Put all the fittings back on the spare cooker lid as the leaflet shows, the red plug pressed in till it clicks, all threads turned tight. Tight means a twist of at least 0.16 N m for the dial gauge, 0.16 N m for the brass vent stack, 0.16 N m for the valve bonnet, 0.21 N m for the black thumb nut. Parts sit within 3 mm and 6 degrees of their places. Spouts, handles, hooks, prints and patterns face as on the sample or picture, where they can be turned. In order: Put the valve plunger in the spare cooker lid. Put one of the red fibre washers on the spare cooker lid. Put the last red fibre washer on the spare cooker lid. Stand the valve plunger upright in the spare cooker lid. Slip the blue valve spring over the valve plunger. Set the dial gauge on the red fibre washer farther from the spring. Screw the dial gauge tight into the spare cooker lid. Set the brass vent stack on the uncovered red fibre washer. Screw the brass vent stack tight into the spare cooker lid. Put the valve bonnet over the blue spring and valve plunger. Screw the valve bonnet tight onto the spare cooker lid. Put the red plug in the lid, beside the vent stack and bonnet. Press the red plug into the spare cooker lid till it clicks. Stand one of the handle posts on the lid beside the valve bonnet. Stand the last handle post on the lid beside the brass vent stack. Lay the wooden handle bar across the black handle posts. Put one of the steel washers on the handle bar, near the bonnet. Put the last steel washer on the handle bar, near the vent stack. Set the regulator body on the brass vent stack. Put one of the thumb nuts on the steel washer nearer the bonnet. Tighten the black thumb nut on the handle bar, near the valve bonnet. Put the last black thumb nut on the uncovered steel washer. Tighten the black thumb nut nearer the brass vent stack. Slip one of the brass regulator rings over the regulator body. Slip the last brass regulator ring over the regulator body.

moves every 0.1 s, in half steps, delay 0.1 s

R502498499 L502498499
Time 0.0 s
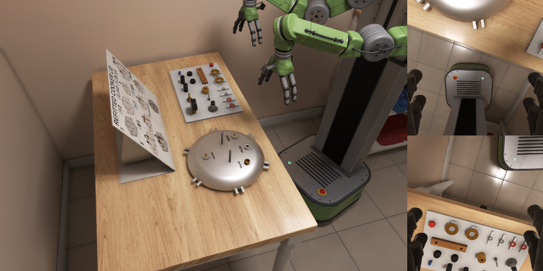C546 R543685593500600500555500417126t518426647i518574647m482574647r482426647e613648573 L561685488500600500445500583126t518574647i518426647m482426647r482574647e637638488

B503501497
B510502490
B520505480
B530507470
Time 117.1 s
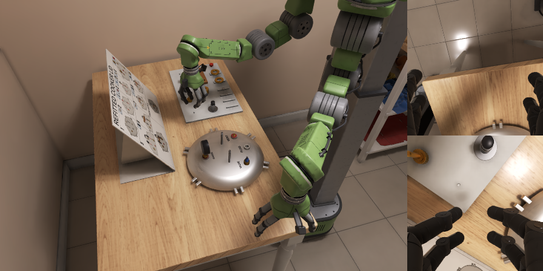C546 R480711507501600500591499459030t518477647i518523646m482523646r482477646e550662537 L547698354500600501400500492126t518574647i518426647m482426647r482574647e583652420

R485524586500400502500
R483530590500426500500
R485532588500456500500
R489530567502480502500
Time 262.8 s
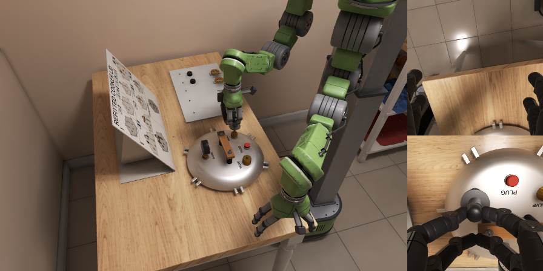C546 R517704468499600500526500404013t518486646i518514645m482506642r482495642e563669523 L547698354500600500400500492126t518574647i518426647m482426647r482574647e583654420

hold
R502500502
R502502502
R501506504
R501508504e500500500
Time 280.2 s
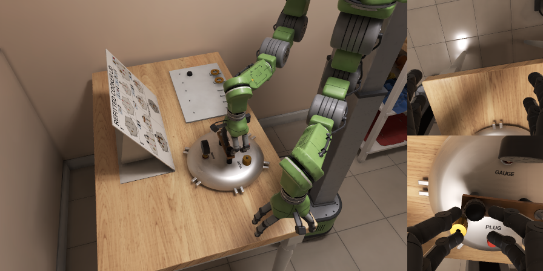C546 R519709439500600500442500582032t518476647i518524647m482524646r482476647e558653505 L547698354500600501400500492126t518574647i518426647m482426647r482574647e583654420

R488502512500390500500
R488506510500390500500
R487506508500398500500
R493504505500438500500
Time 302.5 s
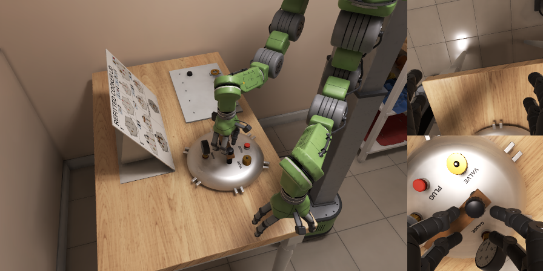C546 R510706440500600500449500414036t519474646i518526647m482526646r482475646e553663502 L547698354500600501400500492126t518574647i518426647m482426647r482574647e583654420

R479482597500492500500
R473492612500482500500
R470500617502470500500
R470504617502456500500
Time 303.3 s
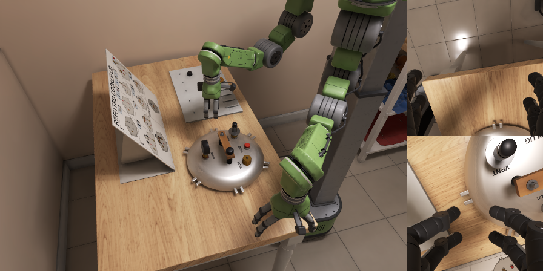C546 R498706488500600499502499400035t519474646i518526647m482526646r482475646e557669531 L547698354500600501400500492126t518574647i518426647m482426647r482574647e583654420

R470514619502436502500
R470514617502436502500
R470516617502436502500
R470516617502438500500
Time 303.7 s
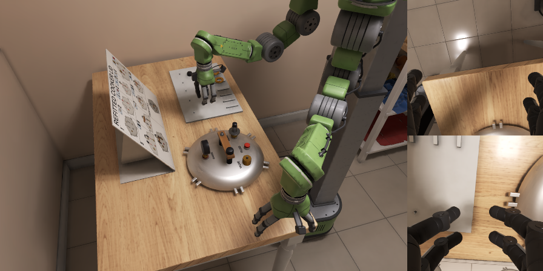C546 R491709513500600499548499412035t519474646i518526647m482526646r482475646e560668541 L547698354500600501400500492126t518574647i518426647m482426647r482574647e583654420

R470518617502438500500
R472520617502436502500
R472520617502436502500
R472520617502438502500
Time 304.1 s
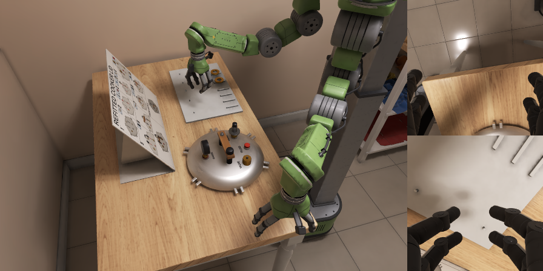C546 R485713538500600499583499444035t519474646i518526647m482526646r482475646e559667547 L547698354500600501400500492126t518574647i518426647m482426647r482574647e583654420

R470520617502440502500
R470522615502440502500
R470526615502446502500
R472528615500456502500
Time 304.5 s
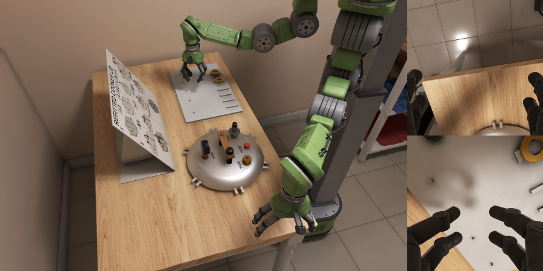C546 R478718563500600500599500485035t519474646i518526647m482526646r482475646e554665554 L547698354500600501400500492126t518574647i518426647m482426647r482574647e583654420

R473528610500470502500
R475530600502484502500
R479532579502492502500
R487530551
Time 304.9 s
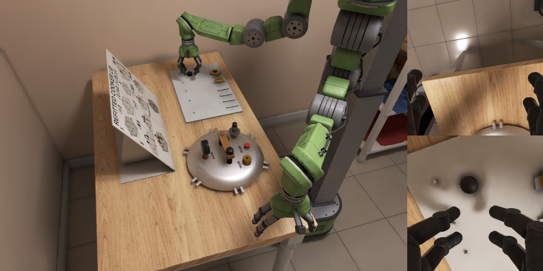C546 R472725584500600499600500501035t519474646i518526647m482526646r482475646e546664562 L547698355500600501400500492126t518574647i518426647m482426647r482574647e583654420

R492520526
R498508511
hold
hold
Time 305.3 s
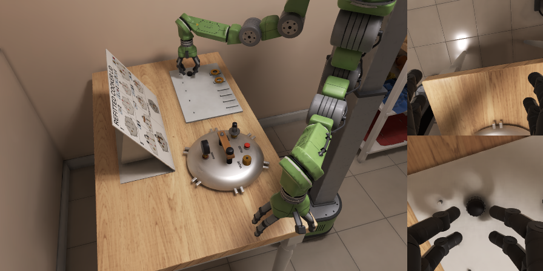C546 R471728588500600500600500501035t519474646i518526647m482526646r482475646e545665564 L547698354500600500400500492126t518574647i518426647m482426647r482574647e583654420

hold
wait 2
R502500498
hold
Re494470499
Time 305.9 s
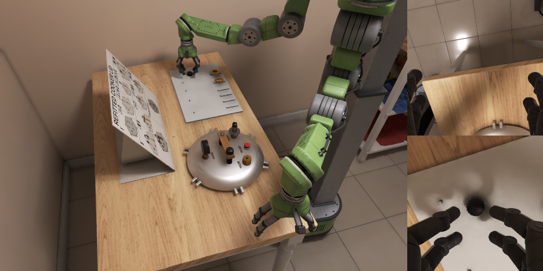C546 R471728587500600500600500501035t519474646i518526647m482526646r482475646e545665564 L547698355500600500400500492126t518574647i518426647m482426647r482574647e583654420

Re494470503
Re494476501
Re494478501
Re494478501
R502500502e498510500
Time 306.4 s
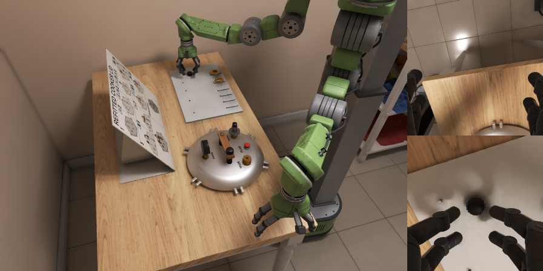C546 R471728587500600500600500501035t519474646i518526647m482526646r482475646e545664564 L547698354500600500400500492126t518574647i518426647m482426647r482574647e583654420

R502510502
R502522502
R502524500
R502520500
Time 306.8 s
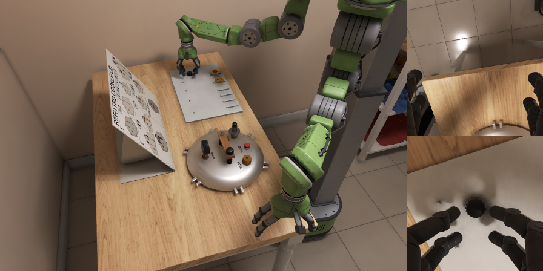C546 R471731587500600500600500501035t519474646i518526647m482526646r482475646e545666564 L547698354500600501400500493126t518574647i518426647m482426647r482574647e583655420

R502510502
hold
hold
hold
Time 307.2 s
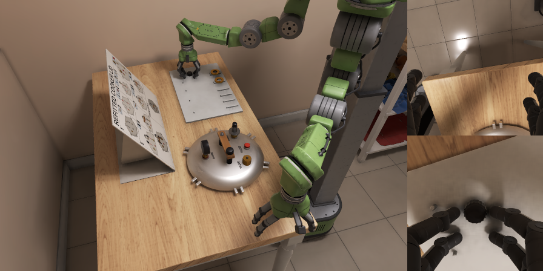C546 R471733587500600500600500501035t519474646i518526647m482526646r482475646e545667564 L547698354500600500400500492126t518574647i518426647m482426647r482574647e583655420

Rt500504500i500494499m500495500r500505500
hold
Rt500504500i500494500
Rt500504500i500495500m500495500r500505500
Rt500504500m500496500r500504500
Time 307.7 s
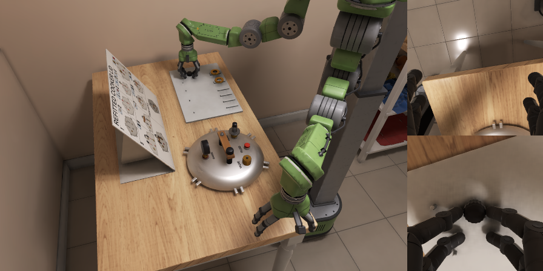C546 R471733587500600500600500501027t519478646i518521646m482521646r482479646e545667564 L547698354500600500400500492126t518574647i518426647m482426647r482574647e583655420

Rt500501500i500498500m500499500r500501500
Rt500504498i500492497m500494498r500506498
Rt500508497i500486495m500489496r500511496
Rt500511496i500483493m500486494r500514494
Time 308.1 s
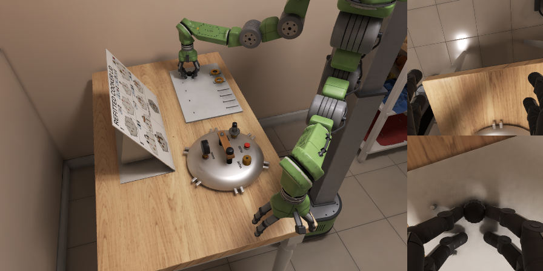C546 R471733587500600500600500501023t519480646i518519646m482516646r482484646e545667564 L547698354500600500400500492126t518574647i518426647m482426647r482574647e583655420

Rm500490496r500510496
Rt500512496i500483494m500493498r500507498
Rm500496499r500504499
hold
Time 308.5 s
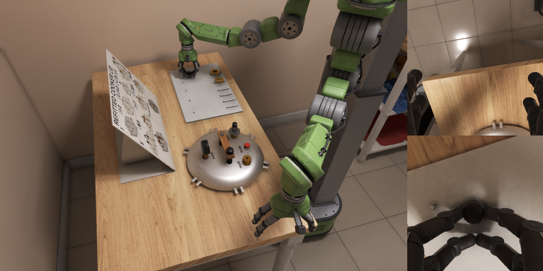C546 R471733587500600500600500501021t519480646i518517646m482507642r482494642e545667564 L547698354500600500400500492126t518574647i518426647m482426647r482574647e583655420

hold
R503480495
R505462485
R515454457500496500500
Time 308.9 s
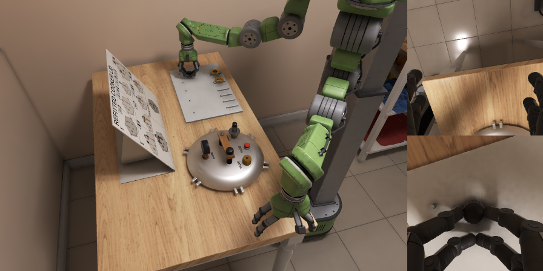C546 R471731587499600500600501501021t519480646i518517646m482507642r482494642e546666563 L547698355500600500400500492126t518574647i518426647m482426647r482574647e583655420

R527456424500488498500
R534458403500470498500
R534462394500448500500
R535466390500426498500
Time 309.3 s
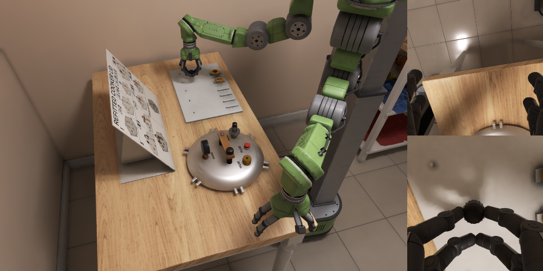C546 R477721569499600500599501517021t519480646i518517646m482507642r482494642e554666555 L547698354500600500400500492126t518574647i518426647m482426647r482574647e583655420

R537468388500410498500
R537470388498402498500
R537474390498400498500
R537476388500400498500
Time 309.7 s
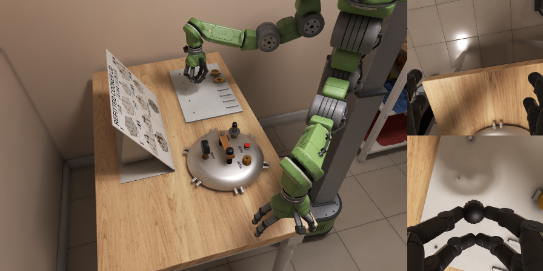C546 R484714545499600500567500574021t519480646i518517646m482507642r482494642e562662548 L547698354500600501400500493126t518574647i518426647m482426647r482574647e583655420

R537476386500398498500
R537476388498398498500e510490476
R539478387498398498500e506496475
R537480388498400498500
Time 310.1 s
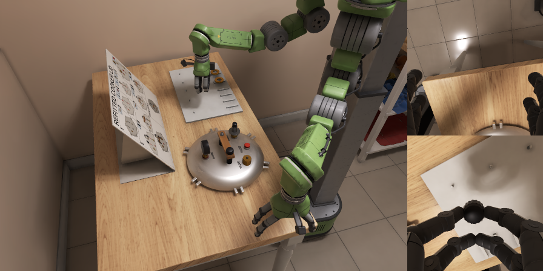C546 R492709520500600501497499600021t519480646i518517646m482507642r482494642e565660543 L547698354500600501400500492126t518574647i518426647m482426647r482574647e583655419

R537482388498400498500
R537484386498400498500e491490463
R537484386498402500500e489492459
R539486386498414500500e488488455
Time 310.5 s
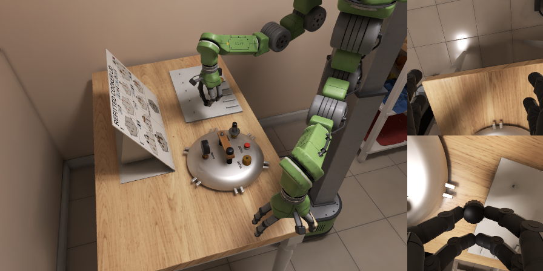C546 R500706495500600501430499571021t519480646i518517646m482507642r482494642e564657535 L547698354500600500400500492126t518574647i518426647m482426647r482574647e583655419

R537490388498430500500e487482449
R536498394498454498500e485484448
R532502405498476498500
R522510431498490500500
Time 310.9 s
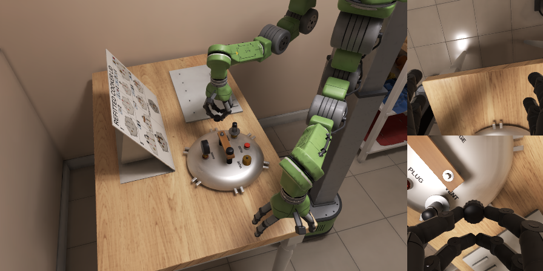C546 R508704471500600501406500534021t519480646i518517646m482507642r482494642e561653524 L547698354500600501400500493126t518574647i518426647m482426647r482574647e583655420

R515514459
R507512483
hold
hold
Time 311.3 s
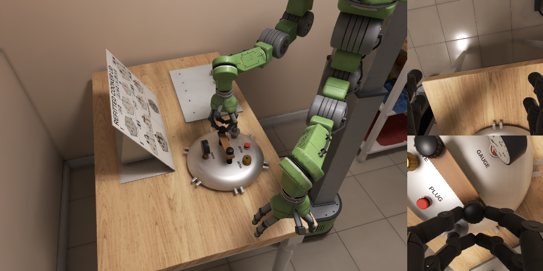C546 R510707463500600501405500531021t519480646i518517646m482507642r482494642e560654521 L547698354500600501400500493126t518574647i518426647m482426647r482574647e583655420

hold
hold
hold
hold
R501502504
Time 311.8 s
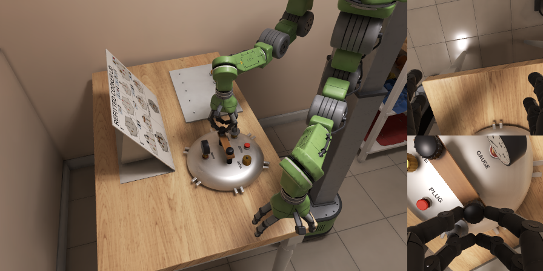C546 R510707463500600500405500532021t519480646i518517646m482507642r482494642e560654521 L547698354500600501400500492126t518574647i518426647m482426647r482574647e583655420

R501504504
R500506502
R500508502
R500508502
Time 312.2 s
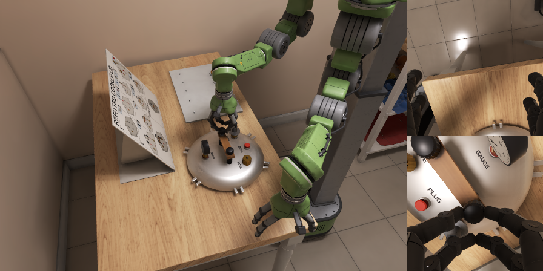C546 R510708463500600500405500532021t519480646i518517646m482507642r482494642e560655521 L547698354500600501400500492126t518574647i518426647m482426647r482574647e583655420

R502508502
R502508502
R503506504
hold
